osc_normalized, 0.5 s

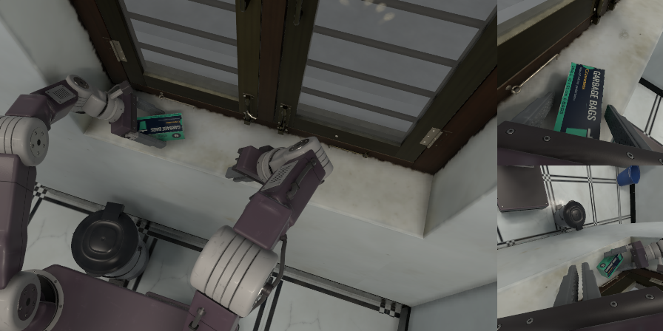R 453 -123 204, 9 56 -83, -6 83 55, 9. L 589 152 23, 26 -56 -78, -91 -42 0, 89. Camera 113 -265 1073, 39 13 -91, 31 -95 0

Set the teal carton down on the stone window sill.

[-0.002, 0.000, 0.001, 0.000, 0.000, 0.000, 0.82, -0.283, 0.007, 0.444, 0.000, 0.000, 0.000, -0.63]
